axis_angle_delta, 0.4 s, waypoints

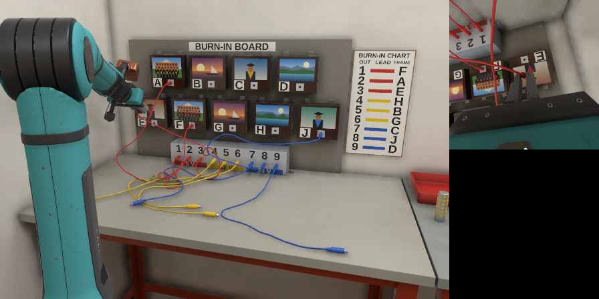R 712 344 1015, 82 11 -57, -14 99 0, 10. Camera -325 -465 1277, 86 41 -30, 43 -90 -1

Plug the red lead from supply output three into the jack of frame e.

position: 4.1 1.1 -4.4; rotation: 0.70 -0.54 0.47 0.2; gripper: 0.0
